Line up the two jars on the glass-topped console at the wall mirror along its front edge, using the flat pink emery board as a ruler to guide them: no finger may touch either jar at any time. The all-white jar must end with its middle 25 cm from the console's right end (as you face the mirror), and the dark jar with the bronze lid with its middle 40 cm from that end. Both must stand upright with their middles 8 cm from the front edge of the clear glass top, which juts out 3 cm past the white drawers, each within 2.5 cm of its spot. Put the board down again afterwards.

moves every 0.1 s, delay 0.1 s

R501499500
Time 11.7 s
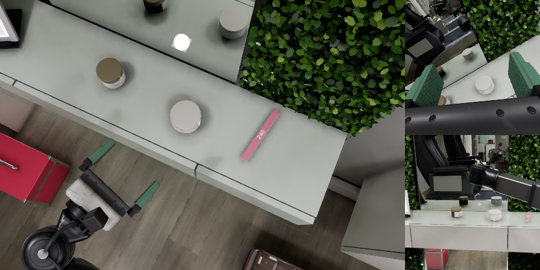C575 R468654278567507574571524433094e451655222

R504501501
R508505503499500501497
R517512506497499501500
R527520510495498502495
R537528513493498502500
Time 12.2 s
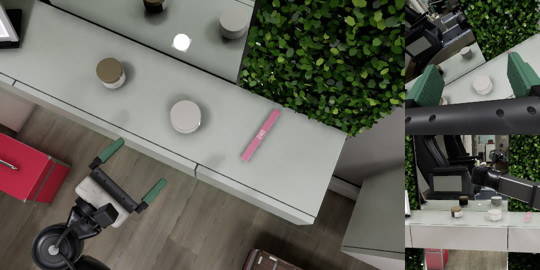C575 R472658280566510574571523433086e454656223

R541533515492498503497
R543535516492498504500
R543536516492497504495
R542536516491497504500
R542536516490497504496
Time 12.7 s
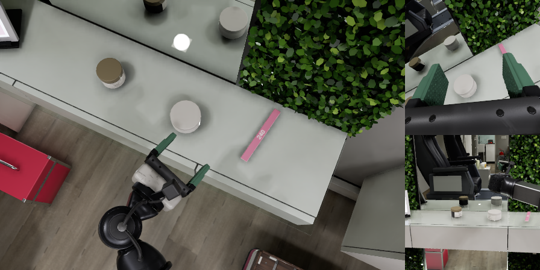C575 R493676287562524575573518434078e473666229

R542538516489497504500
R541539515489497504494
R540539514488497504500
R540540514488496505493
R539541514486496506500
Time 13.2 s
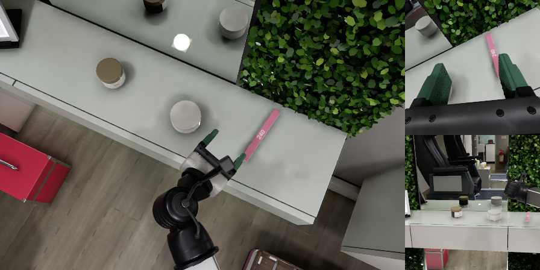C575 R514696295556542572575510435061e494676236

R537543513485496506493
R531542511484495506500
R525539508484495506500
R517532505485496506500
R511522502489497504500
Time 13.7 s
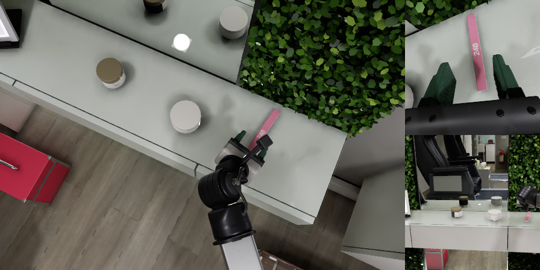C575 R529718301545565562580502440054e513685245

R505510500494498503500
R502503500497499501497
hold
hold
hold
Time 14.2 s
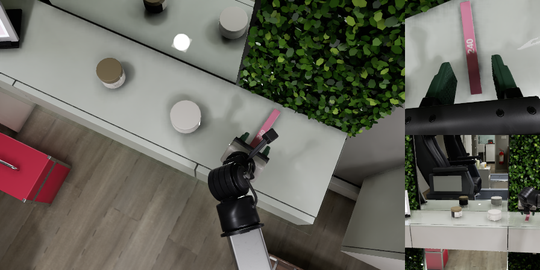C575 R531722301541571557581499442051e517687249

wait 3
R501498500
R502498500
hold
hold
R500499500500500500497
R500500500
R500502500
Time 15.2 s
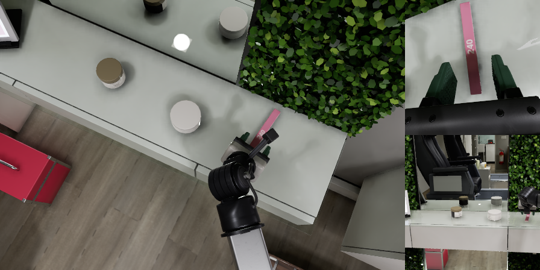C575 R531722301541571557581499442048e517687249

R500504500501501500497
R499505500501501501494
R499505500
R499505500
R499505500
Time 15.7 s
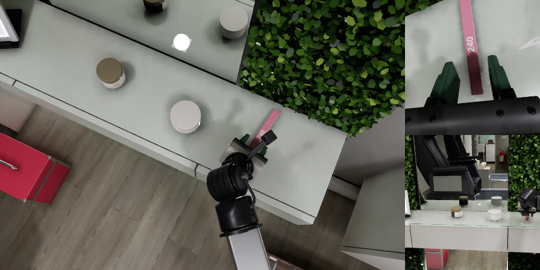C575 R530724301541571557581501441042e517689249

R499505500
R500504500
R500503500500500500497
R501502500
R501503500
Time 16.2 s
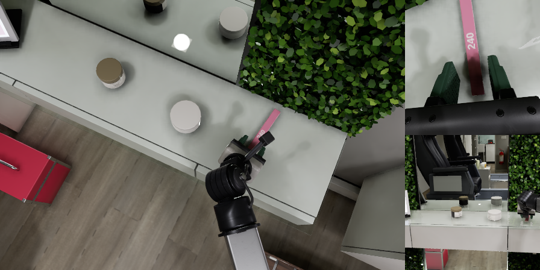C575 R530727301541571557581500441040e516691249

R501503500
R500503500
R501503500
R501503500
R501503500
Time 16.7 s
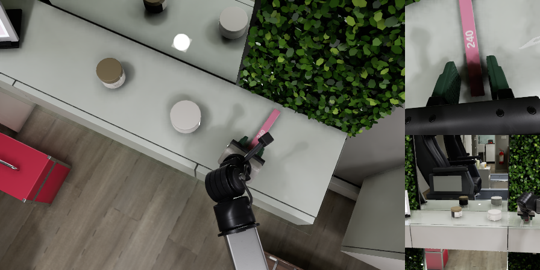C575 R530729301541571557581500441039e516693249

R501499500
hold
hold
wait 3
R501499500500500500460
hold
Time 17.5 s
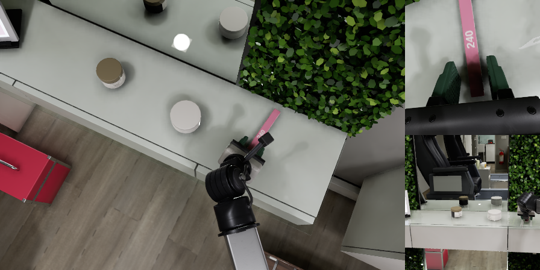C575 R530729301541571557581500441039e516693249

hold
R500499500
hold
hold
R497496501
R491493503500501500500
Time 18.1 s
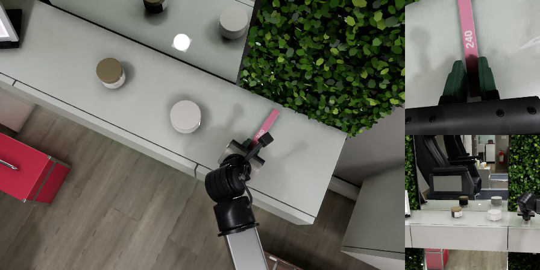C575 R530729301541571557581500441019e516693249

R480487505500502500500
R471481507500502500500
R462477510500503500500
R457477512500504500500
R453478512500504500500
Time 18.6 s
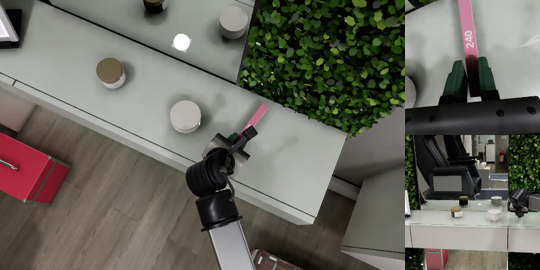C575 R518722304543571556579500439019e505687253

R452479512501503500500
R452482513501503500500
R451485513500504501500
R450488513500504501500
R450490513500504500500
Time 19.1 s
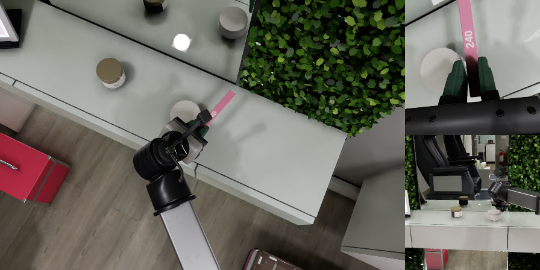C575 R493713311547571553575500433019e481679262

R449493513500504500500
R450495513500504500500
R454497512500503500500
R461498510500502500500
R473499507500502500500
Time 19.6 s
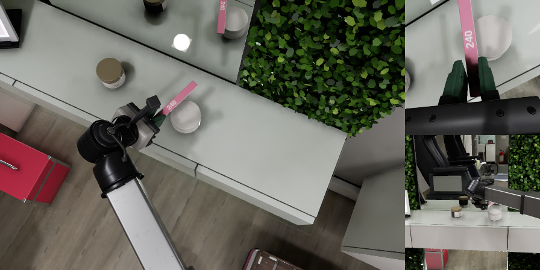C575 R468710317551570550570500429019e455676271

R483499504
R492499502
hold
hold
hold
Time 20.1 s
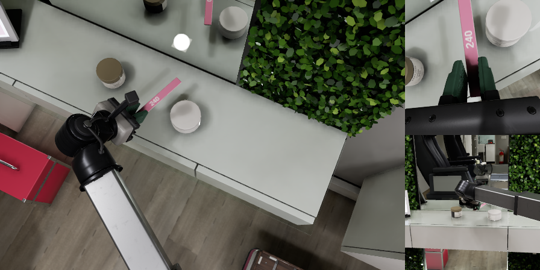C575 R459710319552570549569500427019e446677274

hold
hold
R502498500
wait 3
R501504500
R501510500
R502521500501501500500
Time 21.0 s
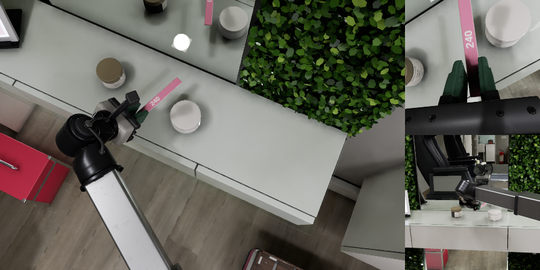C575 R459711319552570549569500427019e447677274

R502528500
R503531498
R504526496
R508515492
R513506488
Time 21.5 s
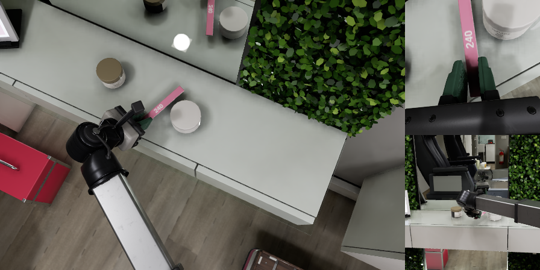C575 R460724319552570549568500427019e447689273

R518500483500500501500
R521499479
R526498473499500501500
R529498470
R531498468
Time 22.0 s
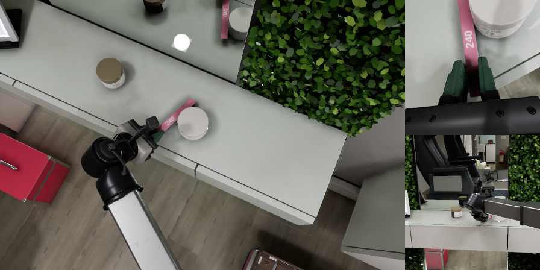C575 R469726310552570549568501427019e456691264

R531499468
R532499468
R531499469
R530499471
R526499473
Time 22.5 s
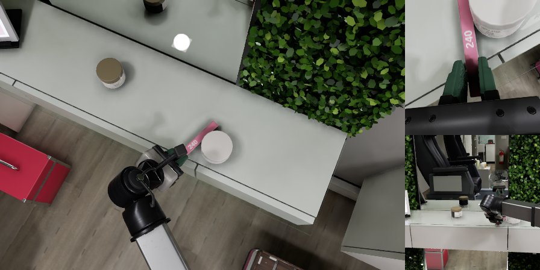C575 R484726293551571549568501427019e471690247

R520499480
R513499487
hold
R503498498
R501498500
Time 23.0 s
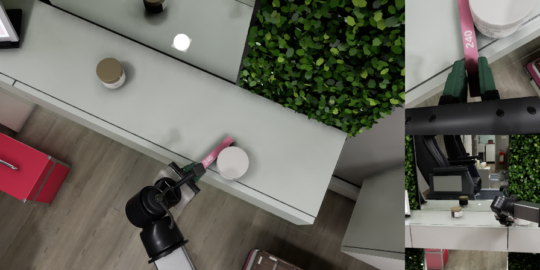C575 R493726284551571549568501427019e479691238

hold
hold
R498498503
R493497507
R484493515
R474489522
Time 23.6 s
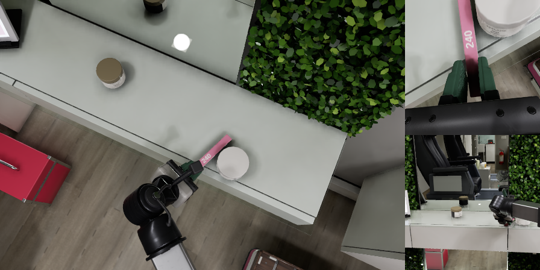C575 R491726286551571548568501427019e478690240

R465484528
R460481531500499500500
R458480533
R457481533
R456483533
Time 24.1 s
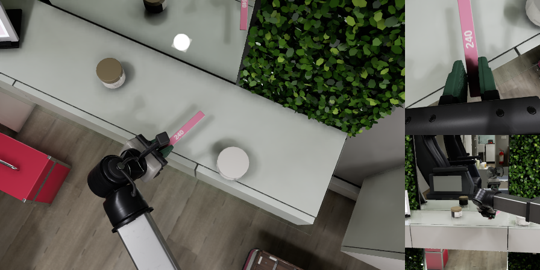C575 R472718301551571549569500427019e462684254

R457485534500499500500
R456488535
R455490535
R455492534501499500500
R455493534
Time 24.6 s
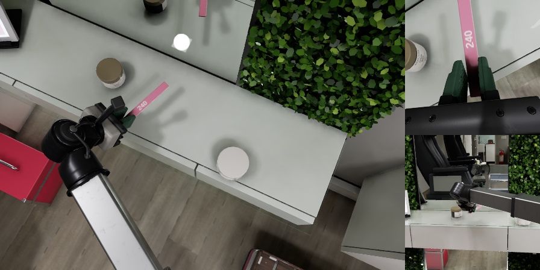C575 R449712319551571549569500428019e440678272

R455494534
R454495535
R455497535500499499500
R455498535
R458499533
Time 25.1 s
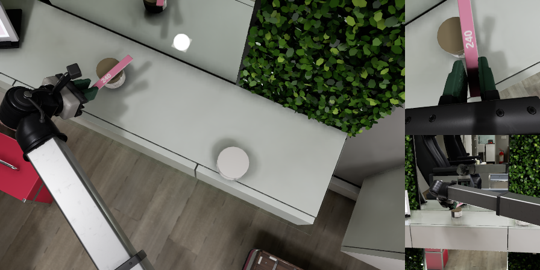C575 R426710337551570550570500429019e417676290

R461499530
R471499523
R481498515
R491498507
hold
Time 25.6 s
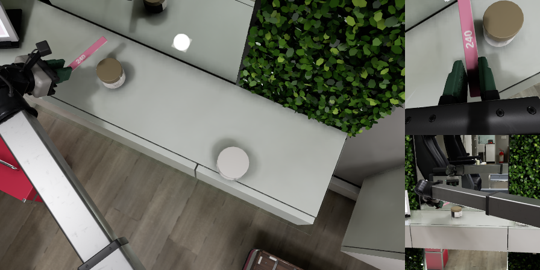C575 R410710349551570550570499429019e400676303

hold
hold
R501503500501500500500
R501509500
R501519500501499500500
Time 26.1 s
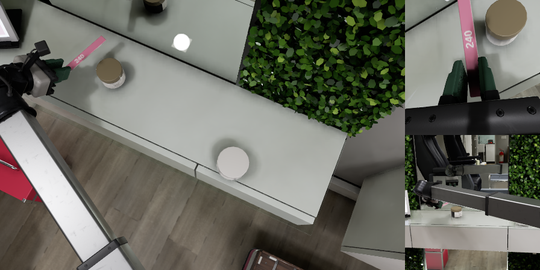C575 R409712349551569551570500429019e399677304

R502527499
R503530498
R504526497
R508516493
R512507489
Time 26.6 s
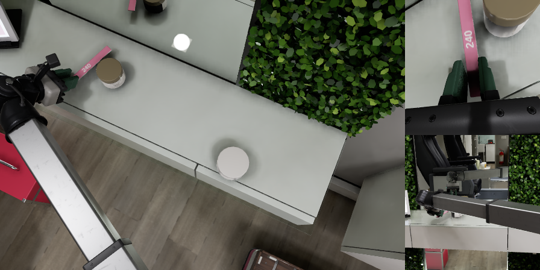C575 R410725348551569552571500429019e400689302

R516500484
R520499481
R525499477
R529499473
R531498470
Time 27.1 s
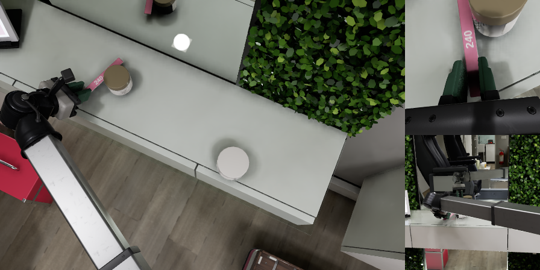C575 R420726339551569552571501430019e408691294

R532498470499501500500
R531498470
R531499470
R531499470
R531498471500500501500
